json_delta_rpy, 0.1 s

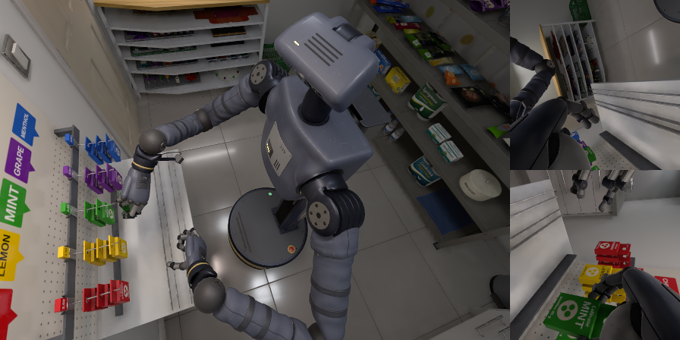R 582 -24 239, 71 -2 -70, 1 100 -1, 47, tips 15 13 124, 24 76 125, 7 76 125, -10 43 56, -22 42 51. L 465 148 201, 72 -38 -58, 58 79 19, 72, tips 15 -3 124, 24 -90 125, 7 -90 125, -10 -41 66, -21 -39 59. Base. Camera 346 311 948, -23 -42 -88, -94 31 9

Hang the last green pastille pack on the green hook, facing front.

{"right": {"position": {"x": 5.3, "y": 0.3, "z": -0.1}, "rotation": {"roll": 0.1, "pitch": -0.3, "yaw": 0.0}, "grip": 0.34}, "left": {"grip": 0.74}}
